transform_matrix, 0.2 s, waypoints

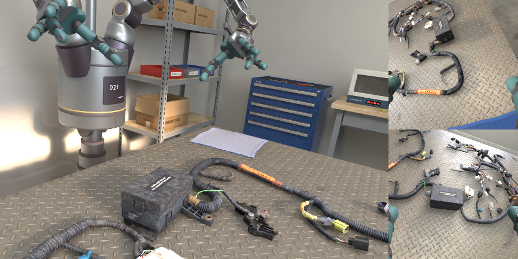R 565 -488 421, 86 -3 -52, 13 -96 27, 202, tips 0 -119 232, 37 164 206, 0 116 235, -37 164 206. L 738 74 368, 14 -78 -61, -93 11 -35, 200, tips 0 116 232, 37 -161 210, 0 -113 235, -37 -161 210. Camera 1323 -1114 475, -49 83 -28, 84 53 11
right matrix: 0.503 0.125 0.855 0.565 0.292 -0.956 -0.031 -0.488 0.814 0.265 -0.517 0.421; gripper: 0.202; thumb: 0.000 -0.119 0.232; index: 0.037 0.164 0.206; middle: 0.000 0.116 0.235; ring: -0.037 0.164 0.206
left matrix: -0.337 -0.931 0.137 0.738 -0.612 0.106 -0.783 0.074 0.715 -0.348 -0.606 0.368; gripper: 0.200; thumb: 0.000 0.116 0.232; index: 0.037 -0.161 0.210; middle: 0.000 -0.113 0.235; ring: -0.037 -0.161 0.210

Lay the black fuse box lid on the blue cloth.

right matrix: 0.502 0.125 0.856 0.565 0.291 -0.956 -0.031 -0.488 0.814 0.265 -0.516 0.420; index: 0.037 0.163 0.207; ring: -0.037 0.163 0.207
left matrix: -0.307 -0.940 0.148 0.744 -0.623 0.081 -0.778 0.045 0.719 -0.331 -0.611 0.359; gripper: 0.180; thumb: 0.000 0.106 0.232; index: 0.037 -0.165 0.206; middle: 0.000 -0.101 0.235; ring: -0.037 -0.165 0.206
